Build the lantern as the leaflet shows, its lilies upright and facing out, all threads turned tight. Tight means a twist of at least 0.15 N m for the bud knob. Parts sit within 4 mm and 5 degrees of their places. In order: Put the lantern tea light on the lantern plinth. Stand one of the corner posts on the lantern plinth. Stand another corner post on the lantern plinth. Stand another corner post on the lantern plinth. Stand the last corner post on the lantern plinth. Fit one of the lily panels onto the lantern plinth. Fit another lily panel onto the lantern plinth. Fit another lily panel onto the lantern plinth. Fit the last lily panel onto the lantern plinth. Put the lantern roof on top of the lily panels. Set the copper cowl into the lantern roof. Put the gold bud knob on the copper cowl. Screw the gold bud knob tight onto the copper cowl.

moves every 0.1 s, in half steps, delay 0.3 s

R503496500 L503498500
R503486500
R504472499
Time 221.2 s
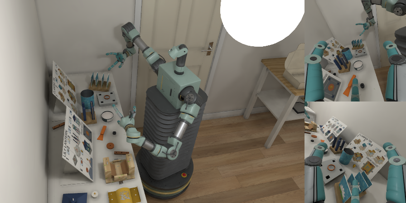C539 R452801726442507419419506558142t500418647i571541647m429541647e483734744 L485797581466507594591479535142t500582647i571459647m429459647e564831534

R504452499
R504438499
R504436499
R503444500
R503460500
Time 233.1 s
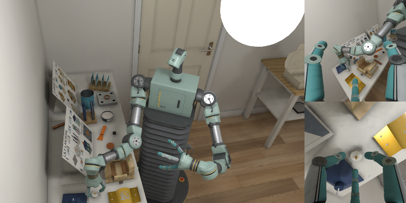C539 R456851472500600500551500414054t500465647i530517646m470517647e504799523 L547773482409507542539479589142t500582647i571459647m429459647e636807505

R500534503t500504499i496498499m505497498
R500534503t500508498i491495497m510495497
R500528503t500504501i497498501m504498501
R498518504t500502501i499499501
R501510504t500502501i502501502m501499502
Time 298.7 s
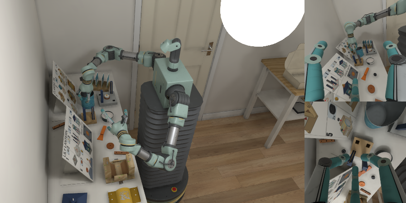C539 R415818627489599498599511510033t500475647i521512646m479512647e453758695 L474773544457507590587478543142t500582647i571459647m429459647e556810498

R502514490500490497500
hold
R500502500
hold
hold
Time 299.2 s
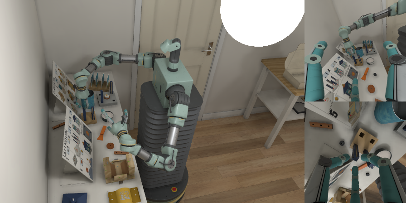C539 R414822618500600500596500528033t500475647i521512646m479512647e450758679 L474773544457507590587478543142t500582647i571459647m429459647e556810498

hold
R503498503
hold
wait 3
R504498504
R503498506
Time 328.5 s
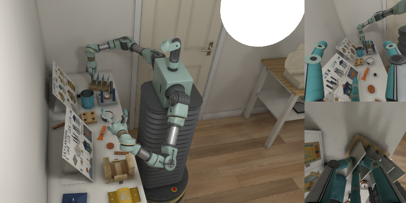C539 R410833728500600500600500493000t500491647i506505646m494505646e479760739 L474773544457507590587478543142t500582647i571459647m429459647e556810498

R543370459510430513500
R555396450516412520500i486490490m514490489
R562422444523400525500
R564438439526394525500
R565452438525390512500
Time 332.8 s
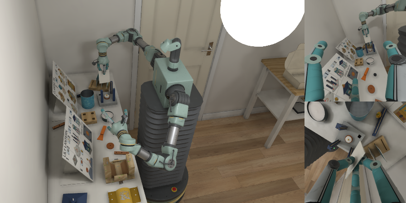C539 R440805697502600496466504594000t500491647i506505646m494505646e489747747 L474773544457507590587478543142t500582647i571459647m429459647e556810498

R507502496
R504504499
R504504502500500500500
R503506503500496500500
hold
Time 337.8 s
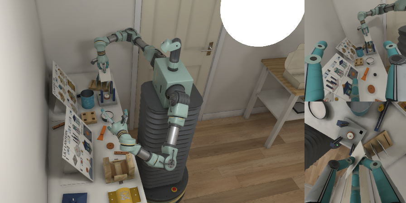C539 R440802698511599499471504596000t500492646i505505645m495505646e487745745 L474773544457507590587478543142t500582647i571459647m429459647e556810498

R494502497
R493500493
R495498489
R493496490500496500500
R490496496500494500500
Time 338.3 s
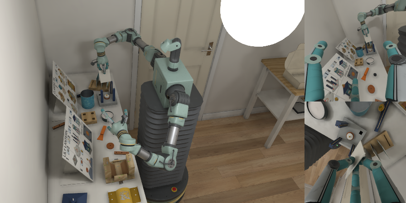C539 R440804698511599499471504596000t500492646i505505645m495505646e486746745 L474773544457507590587478543142t500582647i571459647m429459647e556810498

R496498501500494506500
R507502504497496511500
R517504506494498517500
R522506506494500520500
R521504508
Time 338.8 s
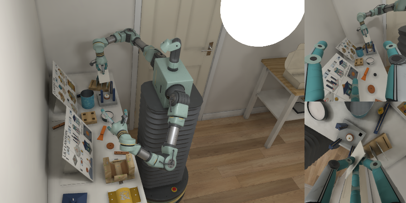C539 R438804697510599500469504595000t500492646i505505645m495505646e485745744 L474773544457507590587478543142t500582647i571459647m429459647e556810498

R520502506
R516502502498506504500
R511502497499512501500
R507502496
R506504497
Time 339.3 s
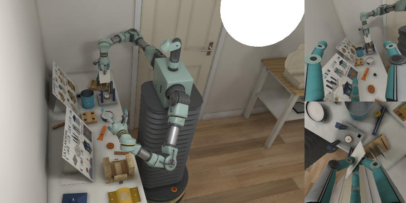C539 R441805698501600497468504595000t500492646i505505645m495505646e491748749 L474773544457507590587478543142t500582647i571459647m429459647e556810498

R503504500500500500500
R504506502500496500500
hold
R501504501
R501500501500498500500
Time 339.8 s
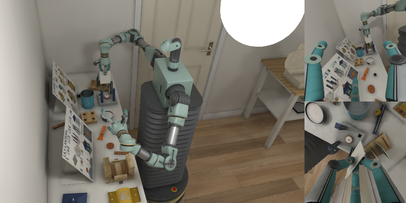C539 R442806697501600496473504596000t500492646i505505645m495505646e492748749 L474773544457507590587478543142t500582647i571459647m429459647e556810498

hold
R503498500
hold
hold
hold
hold
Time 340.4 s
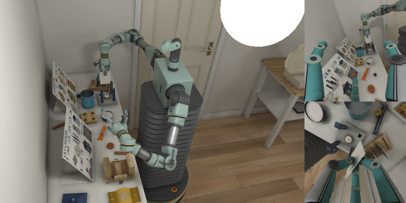C539 R442807698501600496471504596000t500492646i505505645m495505646e492749749 L474773544457507590587478543142t500582647i571459647m429459647e556810498

hold
R503496500
R503490500
R503484500
R501474499
R501468499
R501468499
R503472500
hold
R503488500
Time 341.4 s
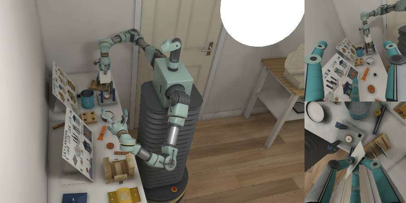C539 R442805698501600496471504596000t500492646i505505645m495505646e492748749 L474773544457507590587478543142t500582647i571459647m429459647e556810498

hold
hold
hold
hold
hold
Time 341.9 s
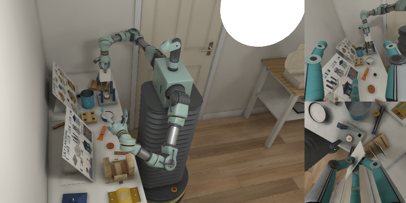C539 R442801698501600496471504596000t500492646i505505645m495505646e492747749 L474773544457507590587478543142t500582647i571459647m429459647e556810498

R500490497502498496500
R497484497504498490500
R493482496505496485500
R492486497506496480500
R493494496
R497502497
R501504499502500496500
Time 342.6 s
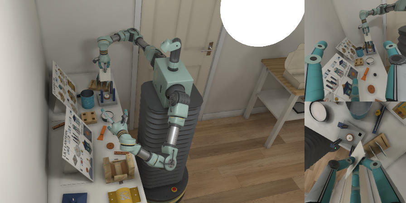C539 R441800698505600498470504595000t500492646i505505645m495505646e490746748 L474773544457507590587478543142t500582647i571459647m429459647e556810498

R503504500
hold
hold
hold
hold
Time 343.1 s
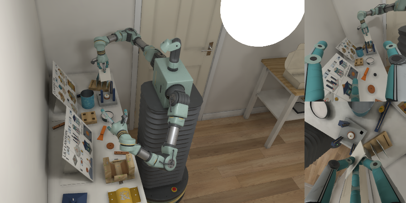C539 R440800697512599500469504595000t500492646i505505645m495505646e486745745 L474773544457507590587478543142t500582647i571459647m429459647e556810498

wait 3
R503502503
R503506503
R503510503
R503510503
R503510503
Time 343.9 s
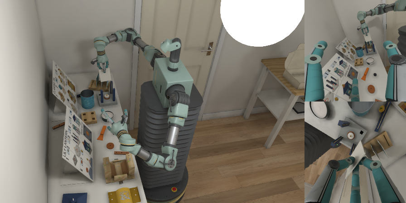C539 R440801697512599500469504595000t500492646i505505645m495505646e486745745 L474773544457507590587478543142t500582647i571459647m429459647e556810498

R501508501
R499506499
R493502496
R495500491
R495498489500498500500
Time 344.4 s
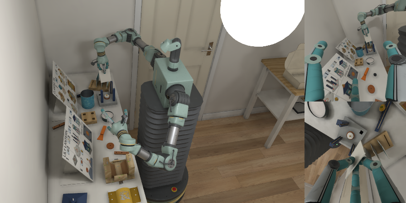C539 R440803698512599500469504595000t500492646i505505645m495505646e486746745 L474773544457507590587478543142t500582647i571459647m429459647e556810498

R495498491500496500500
R493496496499494501500
R499498501498494507500
R508500506495496513500
R515504507494498517500
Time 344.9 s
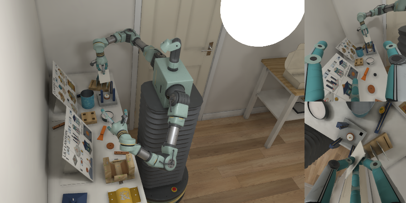C539 R439804696512599500468504595000t500492646i505505645m495505646e485746744 L474773544457507590587478543142t500582647i571459647m429459647e556810498

R521506508494500517500
R522504506495500513500
R520502503497502508500
R514502500498506504500
R511502497500512503500
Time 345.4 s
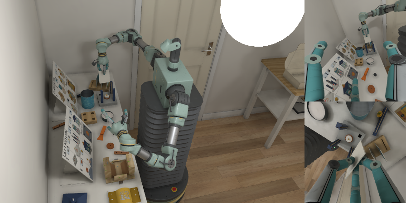C539 R440805697504600497466504594000t500492646i505505645m495505646e489747747 L474773544457507590587478543142t500582647i571459647m429459647e556810498

R509502497500510500500
R506504497
R503506500500500500500
R501506501500496500500
R503504503
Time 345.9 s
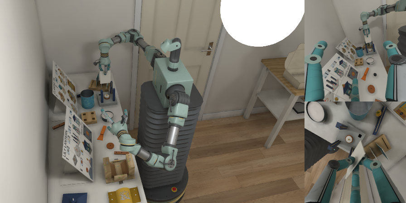C539 R442806697501600496470504595000t500492646i505505645m495505646e492749749 L474773544457507590587478543142t500582647i571459647m429459647e556810498

R501502501
R503500500500498500500
hold
hold
hold
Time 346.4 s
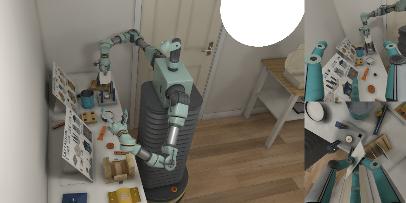C539 R442807698501600496469504595000t500492646i505505645m495505646e492749749 L474773544457507590587478543142t500582647i571459647m429459647e556810498

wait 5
R503492500
R503486500
R503476500
R503468500
R503468500
R503472500
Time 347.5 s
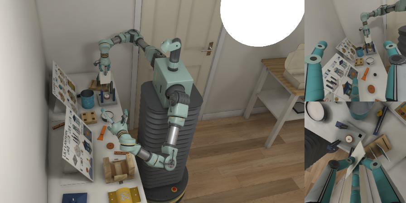C539 R442806698501600496468504595000t500492646i505505645m495505646e492749749 L474773544457507590587478543142t500582647i571459647m429459647e556810498

hold
R501488499
hold
hold
hold
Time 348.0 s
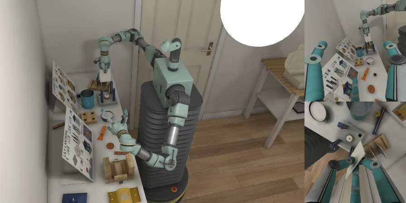C539 R442802698501600496468504595000t500492646i505505645m495505646e492748749 L474773544457507590587478543142t500582647i571459647m429459647e556810498

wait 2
R500490500502500496500
R497484500503500492500
R493482498506500486500e469476477
R493486498506500483500e465474472
R494494497505500485500e467484474
R499502499
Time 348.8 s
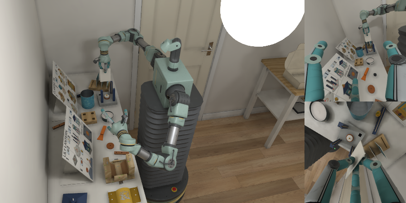C539 R442801698503600497468504595000t500492646i505505645m495505646e491747748 L474773544457507590587478543142t500582647i571459647m429459647e556810498

R500504500
hold
hold
R503498500
hold
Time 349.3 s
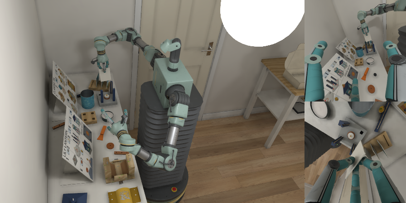C539 R440800697512599499469504595000t500492646i505505645m495505646e487745745 L474773544457507590587478543142t500582647i571459647m429459647e556810498

hold
hold
R493492510504518502500
R481488521506538503500
R467482537508568506500
R453480550510592507500
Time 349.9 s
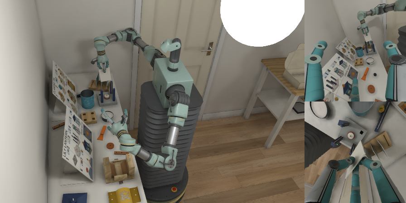C539 R440800697512599499469504595000t500492646i505505645m495505646e486745745 L474773544457507590587478543142t500582647i571459647m429459647e556810498

R445482561508608509500
R440484565508616509500
R439490566508618509500
R438496565507620510500
R438504565507620510500
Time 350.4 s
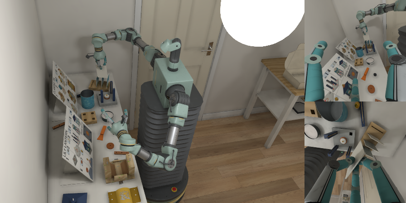C539 R432798706508600500520499598000t500492646i505505645m495505646e486745745 L474773544457507590587478543142t500582647i571459647m429459647e556810498

R438514565505620511500
R440532565504618510500
R442552564501616510500
R449586557500602508500
R458616546500586508500
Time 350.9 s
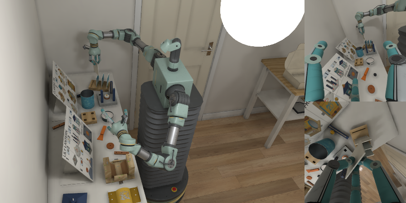C539 R419799718502600500584499554000t500492646i505505645m495505646e485746744 L474773544457507590587478543142t500582647i571459647m429459647e556810498

R474630530500558506500
R487628515
R497602506
R501574501
R503544500
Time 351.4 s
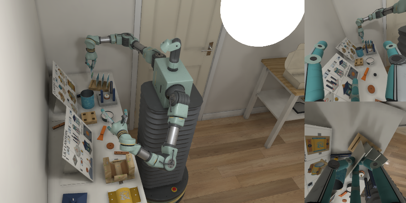C539 R410818728497600500600503498000t500492646i505505645m495505646e482754741 L474773544457507590587478543142t500582647i571459647m429459647e556810498

R504522499
R504508499
hold
hold
hold
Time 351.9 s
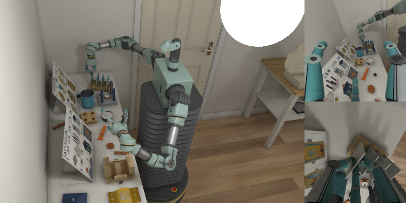C539 R410831728497600500600503494000t500492646i505505645m495505646e481760741 L474773544457507590587478543142t500582647i571459647m429459647e556810498

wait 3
R503502497
R503506497
R503510497500500503500e497500497
R503508497
R504504499
hold
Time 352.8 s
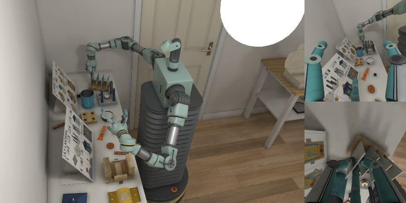C539 R410832728496600500600504494000t500492646i505505645m495505646e481761741 L474773544457507590587478543142t500582647i571459647m429459647e556810498

hold
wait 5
R501498499499500499500
hold
hold
R503496500
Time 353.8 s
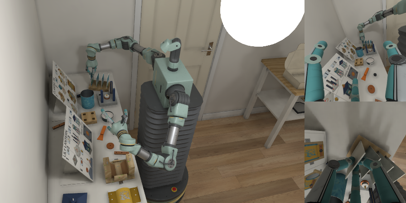C539 R410833728495600500600505494000t500492646i505505645m495505646e481761741 L474773544457507590587478543142t500582647i571459647m429459647e556810498

hold
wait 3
R501500499
R503504500501502501500
R504506499
R504502499
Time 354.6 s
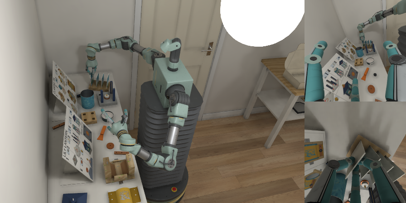C539 R410833728496600500600504494000t500492646i505505645m495505646e481761741 L474773544457507590587478543142t500582647i571459647m429459647e556810498

hold
hold
hold
hold
hold
R501502499
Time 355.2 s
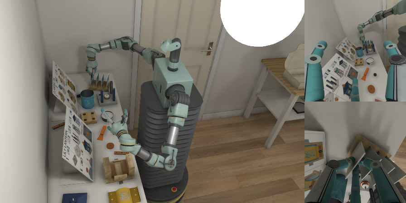C539 R410834728496600500600504493000t500492646i505505645m495505646e481761741 L474773544457507590587478543142t500582647i571459647m429459647e556810498

R501506499
R501514499
R501518499500498500500
R501518499
R503514497
hold
R504502499500500500500
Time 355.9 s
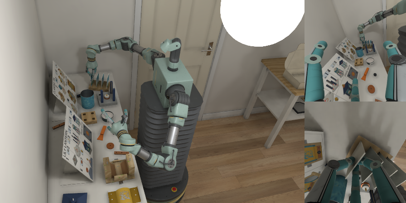C539 R410837728496600500600504494000t500492646i505505645m495505646e481762740 L474773544457507590587478543142t500582647i571459647m429459647e556810498

hold
R503498500
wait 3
Rt500510495i489493493m511493493
Rt500501500i499500500m501500500
Rt500499500i501501500m499501500
Rt500497500i502501500m498501500
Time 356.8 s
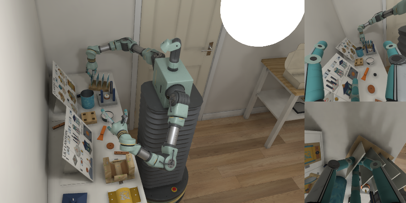C539 R410838728496600500600504494000t500491647i506505645m494505646e480763740 L474773544457507590587478543142t500582647i571459647m429459647e556810498

Rt500497499i503501499m497501499
Rt500493499i506503500m493503500
Ri507502500
Rt500496500i506502501m494502501
hold
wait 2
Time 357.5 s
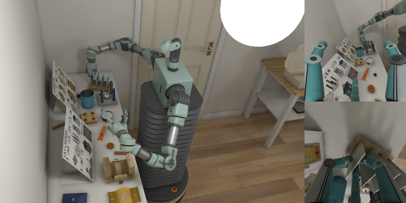C539 R410839728496600500600504494015t500483646i512508646m488508646e480763740 L474773544457507590587478543142t500582647i571459647m429459647e556810498

hold
hold
hold
R504494499
R504488499
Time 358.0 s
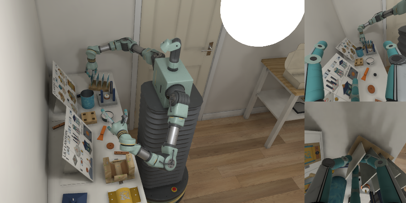C539 R410838728496600500600504494019t500482646i515509646m485509647e480763740 L474773544457507590587478543142t500582647i571459647m429459647e556810498

R504482499
R503474500
R504464499
R504452499
R504448499
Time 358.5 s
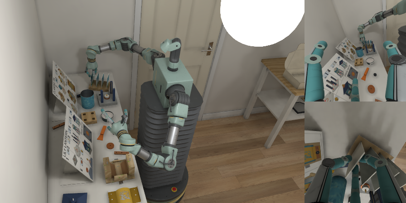C539 R410837728496600500600504494019t500482646i515509646m485509647e481762740 L474773544457507590587478543142t500582647i571459647m429459647e556810498

R504452499
R504464499
R504476499
R503486500
hold
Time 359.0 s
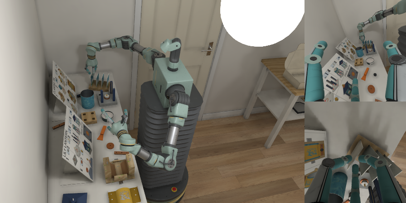C539 R410830728496600500600504494019t500482646i515509646m485509647e481759741 L474773544457507590587478543142t500582647i571459647m429459647e556810498

hold
hold
hold
hold
hold
